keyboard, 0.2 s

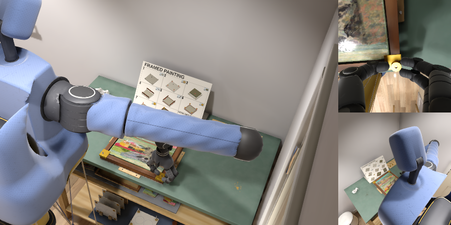R 36 1523 1117, 0 100 -1, 84 -1 -55, 24, tips 0 -24 159, 15 23 160, -15 23 160. Base. Camera 1571, 3 70 72, 100 -5 0

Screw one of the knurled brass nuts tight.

> s1 q18 x6 thumb 0 4 0 index 0 -3 0 middle 0 -4 0
